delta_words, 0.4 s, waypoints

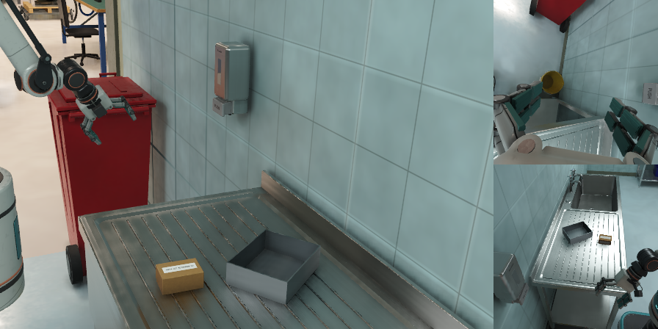R -394 549 1690, 34 78 53, 79 -54 29, 120. Camera 760, 1 36 93, 100 -4 0

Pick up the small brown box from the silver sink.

R right 45 down 27 near 108 tipnear 13 ccw 13 tipright 8 close 12
